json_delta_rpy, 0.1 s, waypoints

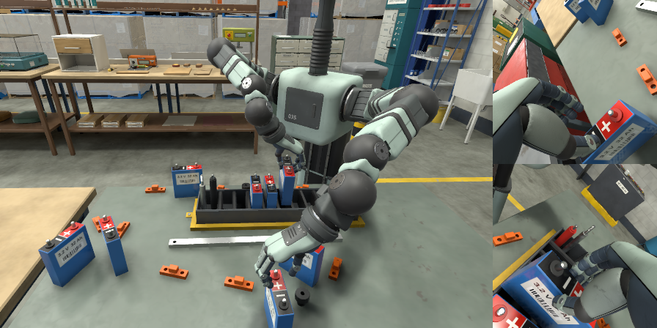R 350 101 179, -8 -10 -99, -71 70 -1, 24, tips 12 21 104, 15 58 105, 4 58 105, -10 57 102. L 661 301 154, 1 0 -100, -77 64 0, 33, tips 12 -17 105, 17 -62 106, 3 -62 105, -11 -63 102. Base. Camera 976 492 572, -66 -58 -47, -67 74 2

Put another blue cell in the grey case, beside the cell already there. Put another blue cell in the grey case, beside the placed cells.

{"right": {"position": {"x": -0.1, "y": 0.1, "z": 2.3}, "rotation": {"roll": -0.1, "pitch": -0.2, "yaw": -0.2}, "grip": 0.12, "thumb": {"thumb_x": 1.2, "thumb_y": 36.3, "thumb_z": -17.0}, "index": {"index_x": 1.5, "index_y": -23.4, "index_z": -9.0}, "middle": {"middle_x": 0.5, "middle_y": -10.5, "middle_z": -4.0}, "ring": {"ring_x": 0.0, "ring_y": -4.7, "ring_z": -0.9}}, "left": {"position": {"x": -0.4, "y": 0.0, "z": 0.2}, "grip": 0.43, "thumb": {"thumb_x": -0.2, "thumb_y": -0.1, "thumb_z": 0.0}, "index": {"index_x": 0.0, "index_y": -0.5, "index_z": 0.0}, "middle": {"middle_x": 0.2, "middle_y": -0.2, "middle_z": 0.0}, "ring": {"ring_x": -0.5, "ring_y": 0.6, "ring_z": 0.0}}, "base": {"forward": 0.0, "left": 0.1, "turn_left": 0.0}}
